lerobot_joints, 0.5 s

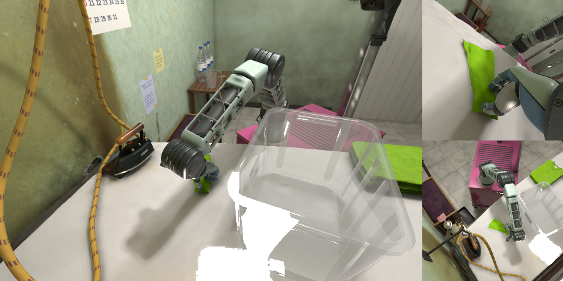R joints -34 44 -14 71 2 104 168, 845 190 818, -1 -1 -100, -84 -54 1, 32, tips 13 17 104, 17 62 105, 4 62 105, -10 62 103, -23 64 92. Camera 1065 638 1327, -41 -72 -57, -86 52 -3
{"j1.pos": -34.1, "j2.pos": 43.7, "j3.pos": -14.1, "j4.pos": 70.5, "j5.pos": 2.4, "j6.pos": 103.8, "j7.pos": 167.9, "grip.pos": 40, "thumb_x.pos": 12.5, "thumb_y.pos": 16.8, "thumb_z.pos": 104.2, "index_x.pos": 17.5, "index_y.pos": 61.6, "index_z.pos": 104.9, "middle_x.pos": 3.6, "middle_y.pos": 62.2, "middle_z.pos": 105.3, "ring_x.pos": -10.0, "ring_y.pos": 62.4, "ring_z.pos": 102.6, "little_x.pos": -23.4, "little_y.pos": 63.9, "little_z.pos": 91.9}

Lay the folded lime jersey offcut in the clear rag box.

{"j1.pos": -34.1, "j2.pos": 43.9, "j3.pos": -14.1, "j4.pos": 70.9, "j5.pos": 2.4, "j6.pos": 103.3, "j7.pos": 167.9, "grip.pos": 41, "thumb_x.pos": 12.6, "thumb_y.pos": 16.1, "thumb_z.pos": 104.3, "index_x.pos": 17.4, "index_y.pos": 62.2, "index_z.pos": 105.0, "middle_x.pos": 3.5, "middle_y.pos": 62.5, "middle_z.pos": 104.8, "ring_x.pos": -9.9, "ring_y.pos": 62.6, "ring_z.pos": 102.5, "little_x.pos": -23.0, "little_y.pos": 64.2, "little_z.pos": 91.8}
